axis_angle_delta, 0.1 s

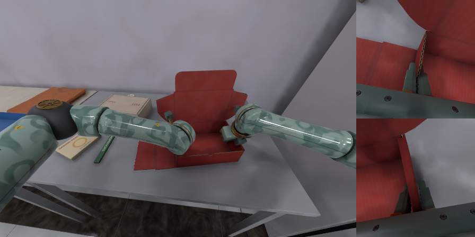R 562 -229 22, 38 -4 -92, 11 -99 8, 16. L 551 16 34, 61 8 -79, 13 -99 0, 2. Base. Head 0 40. Camera 210 1 445, 77 0 -64, 0 -100 0

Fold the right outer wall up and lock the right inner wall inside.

right position: 0.2 -0.2 -1.7; rotation: 0.17 0.03 0.98 0.2; gripper: 1.4
left position: 0.1 0.0 -1.0; rotation: -0.24 0.92 -0.31 1.1; gripper: 0.0
base: 0.0 0.0 0.0
